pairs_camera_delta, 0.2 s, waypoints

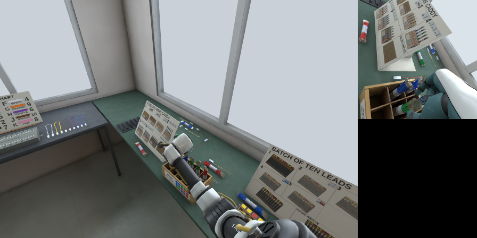R 7 213 859, 1 84 54, 2 -54 84, 19, tips 15 23 124, 16 71 126, 6 43 74, -10 41 66, -22 39 60. Base. Head -40 32. Camera 1573, 0 -85 -53

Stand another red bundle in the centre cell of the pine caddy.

position x=+17 y=-40 z=-16 rotation rx=+3.0 ry=+2.4 rz=+5.0 grip=+1 thumb thumb_x=+0 thumb_y=+0 thumb_z=+0 index index_x=+0 index_y=+0 index_z=+0 middle middle_x=+0 middle_y=+0 middle_z=+0 ring ring_x=+0 ring_y=+0 ring_z=+0 little little_x=+0 little_y=+0 little_z=+0 | base forward=-1 left=+0 turn_left=+0.0 | head pan=+0.1 tilt=+0.0
